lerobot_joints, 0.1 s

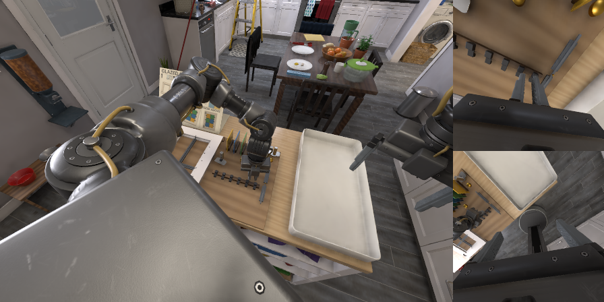R joints 145 -4 -133 106 -31 42 -159, 457 -25 1305, 0 0 -100, 0 -100 0, 110. L joints 82 39 -114 105 -63 -14 16, 456 282 956, 0 -1 -100, 67 -75 0, 15. Torso joints 921. Base. Head 48 50. Camera 102 58 1613, 43 48 -77, 74 -67 0
{"right_j1.pos": 144.6, "right_j2.pos": -4.3, "right_j3.pos": -133.2, "right_j4.pos": 105.6, "right_j5.pos": -30.7, "right_j6.pos": 41.6, "right_j7.pos": -159.0, "right_grip.pos": 100, "left_j1.pos": 81.5, "left_j2.pos": 39.0, "left_j3.pos": -113.7, "left_j4.pos": 105.1, "left_j5.pos": -63.1, "left_j6.pos": -13.6, "left_j7.pos": 15.9, "left_grip.pos": 14, "t1.pos": 921.1, "forward.pos": 0.0, "left.pos": 0.0, "turn_left.pos": 0.0, "pan.pos": 48.1, "tilt.pos": 50.0}

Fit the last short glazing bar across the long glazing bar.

{"right_j1.pos": 144.5, "right_j2.pos": -4.3, "right_j3.pos": -133.2, "right_j4.pos": 105.6, "right_j5.pos": -30.7, "right_j6.pos": 41.6, "right_j7.pos": -159.0, "right_grip.pos": 100, "left_j1.pos": 81.6, "left_j2.pos": 33.1, "left_j3.pos": -113.5, "left_j4.pos": 100.3, "left_j5.pos": -63.2, "left_j6.pos": -11.7, "left_j7.pos": 9.1, "left_grip.pos": 14, "t1.pos": 921.1, "forward.pos": 0.0, "left.pos": 0.0, "turn_left.pos": 0.0, "pan.pos": 48.0, "tilt.pos": 49.9}
